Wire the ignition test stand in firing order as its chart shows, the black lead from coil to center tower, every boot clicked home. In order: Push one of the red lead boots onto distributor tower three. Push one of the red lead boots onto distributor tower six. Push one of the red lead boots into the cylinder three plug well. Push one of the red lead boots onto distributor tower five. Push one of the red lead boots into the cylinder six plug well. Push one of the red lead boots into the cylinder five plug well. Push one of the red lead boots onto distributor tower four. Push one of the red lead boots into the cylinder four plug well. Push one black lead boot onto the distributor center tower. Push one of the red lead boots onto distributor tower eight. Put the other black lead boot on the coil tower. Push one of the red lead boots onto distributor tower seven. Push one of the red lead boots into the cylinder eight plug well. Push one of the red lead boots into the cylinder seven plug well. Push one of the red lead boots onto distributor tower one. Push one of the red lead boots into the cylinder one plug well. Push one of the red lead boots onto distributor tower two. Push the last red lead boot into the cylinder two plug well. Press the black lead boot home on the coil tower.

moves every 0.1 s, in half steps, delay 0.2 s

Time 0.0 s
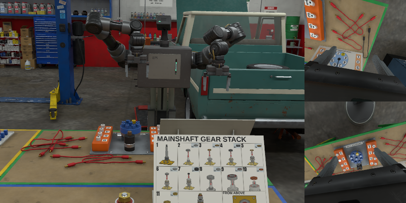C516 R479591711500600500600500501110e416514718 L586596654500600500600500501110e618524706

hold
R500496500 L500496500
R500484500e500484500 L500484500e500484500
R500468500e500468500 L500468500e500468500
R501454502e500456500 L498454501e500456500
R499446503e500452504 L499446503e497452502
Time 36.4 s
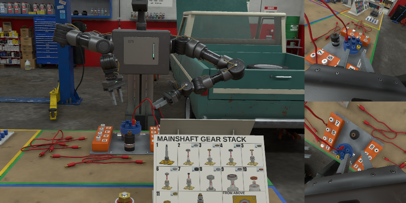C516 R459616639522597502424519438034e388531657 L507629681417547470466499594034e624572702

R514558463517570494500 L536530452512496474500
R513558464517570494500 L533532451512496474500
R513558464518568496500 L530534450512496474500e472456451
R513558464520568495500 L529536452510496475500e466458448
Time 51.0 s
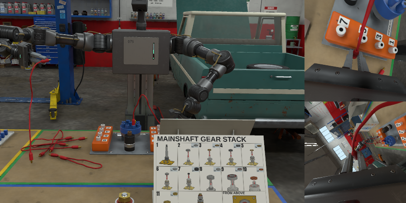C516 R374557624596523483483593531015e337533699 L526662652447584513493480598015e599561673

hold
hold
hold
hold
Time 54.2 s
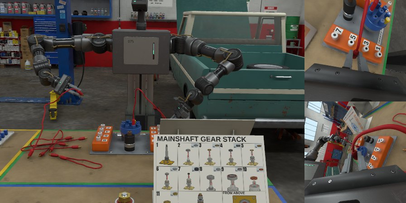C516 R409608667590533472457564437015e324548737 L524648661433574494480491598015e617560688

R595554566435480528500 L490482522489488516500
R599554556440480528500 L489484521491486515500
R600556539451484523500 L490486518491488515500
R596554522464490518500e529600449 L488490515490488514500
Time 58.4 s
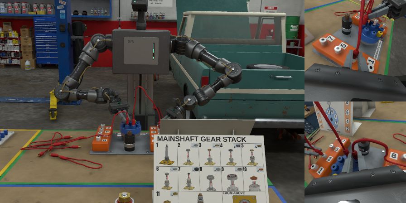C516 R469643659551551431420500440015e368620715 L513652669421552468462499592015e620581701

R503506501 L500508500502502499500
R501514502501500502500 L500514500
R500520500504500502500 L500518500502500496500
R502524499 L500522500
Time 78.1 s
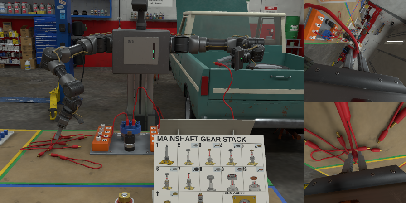C516 R376661638459591494513500401016e366558668 L585562648406524477485407467015e642544736

R519480507492506484500 L460592541486502497500
R524482511488508477500 L446590553470504493500
R528480511485508472500 L435584562453506489500
R532480513485510469500 L426576567441508485500
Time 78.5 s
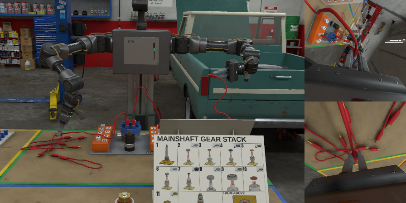C516 R380657639467594491509493401016e360555672 L579581655406523476483405475015e642548742

R536480513486510466500 L423570569437510482500
R542482514485512465500 L418564570435510482500
R544482515487512464500 L413558568433510480500
R546482516489510464500 L409554566433510480500
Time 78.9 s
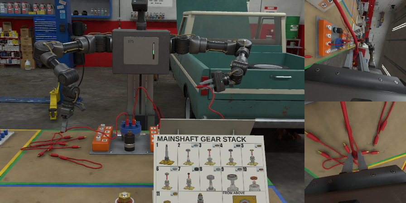C516 R387652642489598481499481402016e348553682 L562597669407523472472406518015e643550747

R546484516489510464500 L406550565435512479500
R547484515489510464500 L404548562435510479500e493532455
R549484514491510463500 L401546557434510477500e486546440
R550484516493510462500 L397544550436510476500e477568429
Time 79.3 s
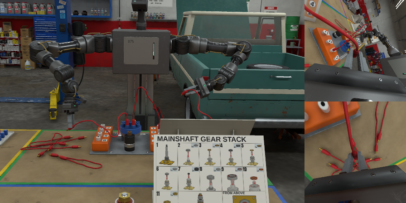C516 R397649646512596473485475404016e340555693 L543608683408522469463431562015e642555742

R551486513493510462500 L393548548436510476500e466590422
R549486514495510461500 L392548539439510477500e452606419
R548488513496508463500 L390546528447508479500e435620425
R545490512496508463500 L388548513463506486500e422624431
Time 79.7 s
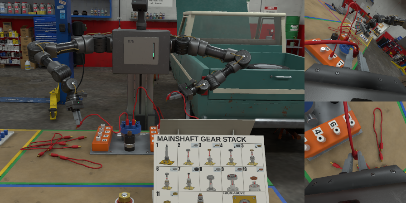C516 R408645649534588466471476407015e335557702 L520618693409521465460474588015e635573726

R543490509496508460500 L390548498478502490500e410616438
R541492505498506459500 L391542476495494489500e400602437
R538496505499506461500 L391532457508484483500e387592436
R534500502499504465500 L395522438516470473500e367586434
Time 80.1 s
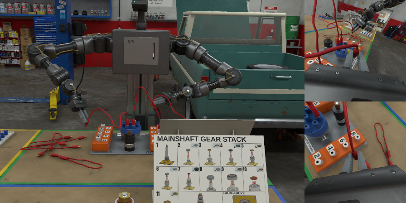C516 R418643651555574462459484410015e333561708 L497629695410522462461499592015e616598712

R532500502500504467500 L403512424521460466500e343582437
R528500499501504471500 L417504420524456464500
R524502497501502478500 L433500422522460467500
R521502496499500487500 L454500437515472479500
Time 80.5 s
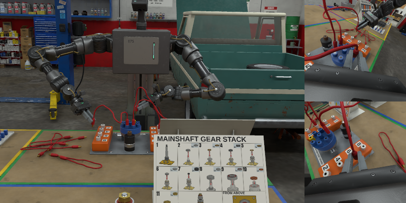C516 R425642651571558460454495412015e333566709 L475633681426543448441497581015e585614699

R518502496500500493500 L469502446507484489500e453478451
R517502497500500496500 L480502453501492494500e489472464
R517502494 L488502458501496497500e500492493
R514502496500500500500 L492504468e502510511
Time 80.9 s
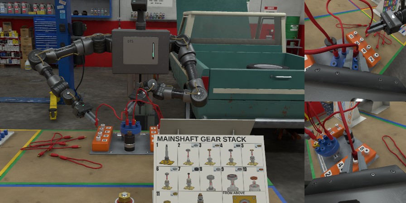C516 R429643650576551459453500412015e335569707 L465633668444558441428500569015e571613690

R506502499 L495504484e502510511
Le500504504
hold
hold
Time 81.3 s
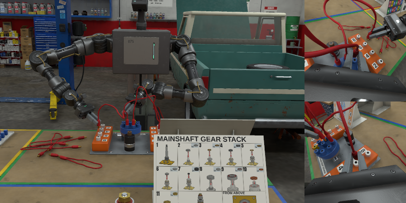C516 R431643649576551459453500412015e336570706 L464634663444558441427500568015e571615692

hold
hold
hold
hold
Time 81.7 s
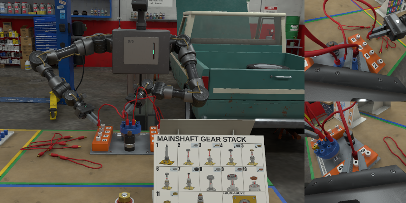C516 R431643649576551459453500412015e336570706 L464634663444558441427500568015e571615692

hold
L502500499
hold
L502500499
hold
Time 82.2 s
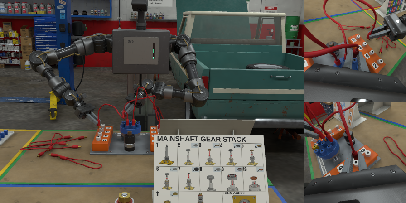C516 R431643649576551459453500412015e336570706 L464634663444558441427500568015e571615692

hold
R501502502 L498502501
R506512506501500502500 L494512509
R510522513 L492524514
R506524510 L495526510
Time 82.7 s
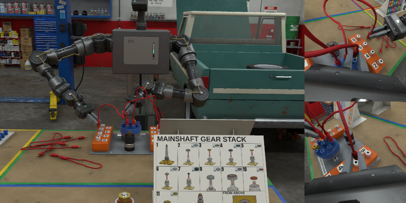C516 R432644650576552460453500412015e336571705 L463635664444558441427500568015e570615691

R502518503 L499520503
R500512500 L500512500
R500512500 L500510500
R501512502 L500510500
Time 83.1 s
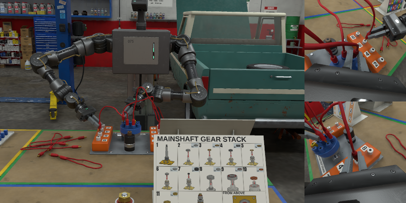C516 R432648651575552460453500412015e337573705 L462640665444558441427500568015e569614691

R501512502 L500514500
R502512499 L500514500
R500512500 L500512500
R502510499501500502500 L500510500
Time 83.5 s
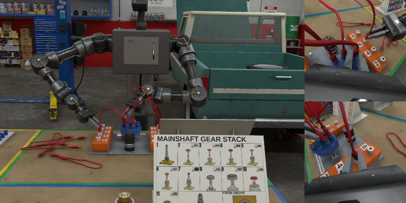C516 R433651651575552459453500412015e338575704 L462642665444558441427500568015e569615691

hold
hold
hold
R500508500 L500508500
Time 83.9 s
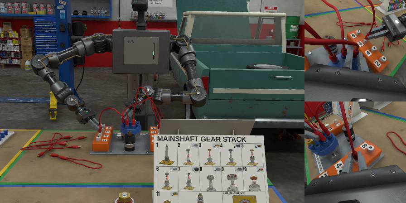C516 R433652651575552460453500412015e338575704 L462643665444558441427500568015e569615691

R502514499501500502500 L500516500502500499500
R502520499 L498522501503500498500
R502524499504500502500 L498526501
R502524499
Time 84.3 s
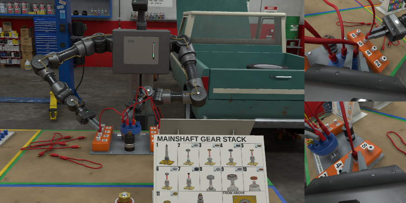C516 R433652651575552459453499412015e339576704 L462644665444558440427500568015e569615692

hold
hold
R502506499 L498506501
R500496500501500502500 L500496500502500499500
R500494500500500500500 L500494500
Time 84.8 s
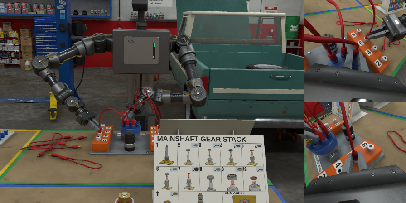C516 R433653651575552459452500412015e339576704 L462645665444558440427500568015e569616692

hold
hold
R501502502 L501502502498500501500
R501508502 L501508502
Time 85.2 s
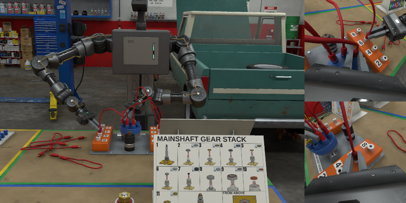C516 R433653651575553460453500412015e339576704 L462645665445559441427500568015e569616692

R501506502 L500506500
R502502499500498500510 L498500501500500500510
R502500499503498501507 L498500501502500499508
hold
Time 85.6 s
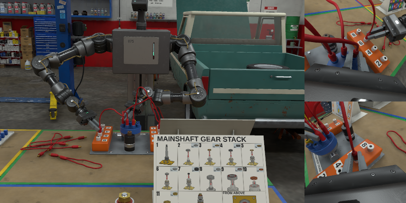C516 R433653651575552459452499412015e339576704 L462645665444558440427500568015e569616692

R501500502500500500500
R499498506 L505498504
R487488510 L513486513498502501500
R473478514 L524474523498504504500
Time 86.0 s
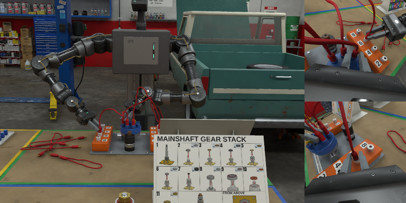C516 R433653651575552460453500412022e339576704 L462645665444558441427500568023e569616692

R459474514 L538464538495514510500
R451476509500500500512 L552458550488524519511
R448486492500500504500 L571454557482534528500e630460535
R444496474503500512500 L585452565476540534500e653438546
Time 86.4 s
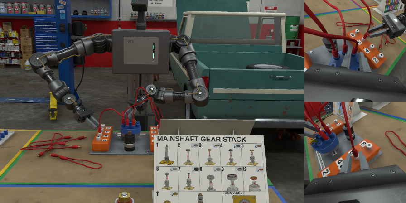C516 R426649653575552460453500412022e334570710 L468638671437553443432498573023e581613694

R437506452509498530500 L600454565476540534500
R431514442514496545500 L605464559481534530500
R429520436519496557500 L604478546487524520500
R431522435520496563500 L600494528494514506500
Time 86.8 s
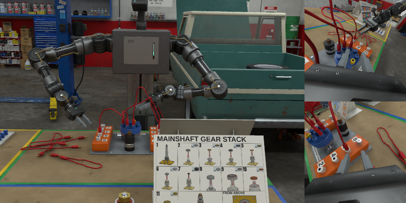C516 R413649646567564463454496411034e333564708 L487629684415529457454499589034e612598707

R431522430522492566500e559466390 L596516506503510486500e571412534
R431524430526492569500 L590538486509510466500e554406511
R433524431526492569500 L584560469515514448500e531406481
R439524436528490567500 L581578459518516435500e506414449
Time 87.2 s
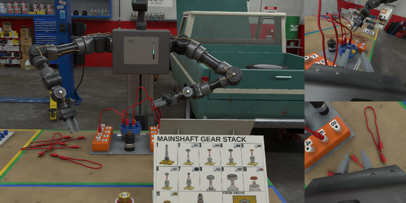C516 R398654633533591477461491408034e344558688 L508629689411529465464501593034e628581715

R446524444530490566500 L569586459519518429500e477428413
R452522450530492564500 L553584464520518431500
R460522459528492556500 L539578468517516440500
R471524469522494543500 L527568476513514452500
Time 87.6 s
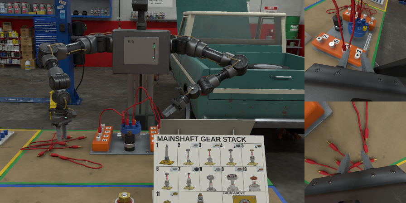C516 R386659620488599498471494404034e373557663 L523645682430569481476503597034e625566700

R482524478512496528500 L515554486508508471500
R490522487504498514500 L507540496503504486500
R494514499 L504522502
R498506501 L501506502
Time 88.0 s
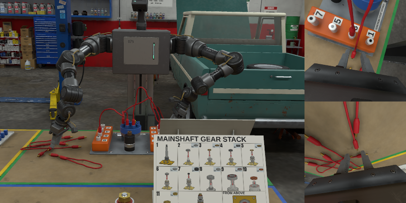C516 R380664614463592510475501403034e396566656 L528659677451587492484500599034e615565688

hold
hold
hold
hold
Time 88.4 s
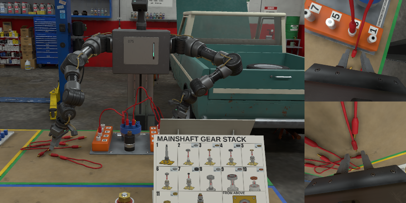C516 R380665614462592510475500403034e397567656 L528660677452588492485500599034e615566688

hold
R503512501500500504500 L500508500501502490500
R503526498501500506500 L500516500503504482500
R503536498 L499520498504506476500e447490448
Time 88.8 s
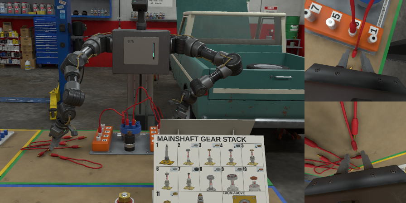C516 R380665613462592510475500403034e399568656 L528660677453588493485500599034e613566686

R499538498 L501522497502506477500e443490450
R498534501 L499528498
R498522501 L498532501501500494500
R501510502 L502530503
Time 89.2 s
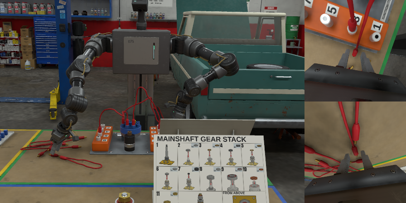C516 R380673613460591511475500403034e406577657 L528665677467594496489500599034e604565678

L502524503e501526509
hold
L500504500
hold
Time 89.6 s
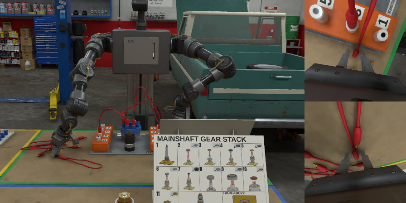C516 R380675613459591510475500403034e408579658 L528671677468595497489500599034e603570679

R500500500501500502466 L500500500500500500466
hold
hold
hold
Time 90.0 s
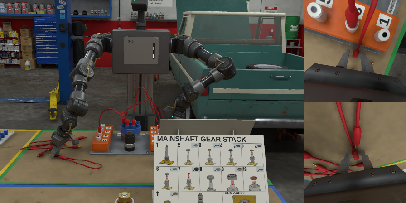C516 R380675613459591511475500403034e410580658 L528671677468595497489500599033e603570679

hold
hold
R498492501 L498492501
R500480500 L500480500
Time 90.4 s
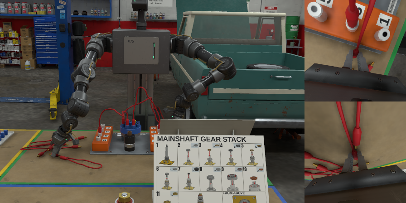C516 R380675613459590511475500403015e410580658 L528671677468595497489500599015e603570679

R499466498 L500468500
R498458501 L498456501
R499460503 L498462501
R501478502 L501480502
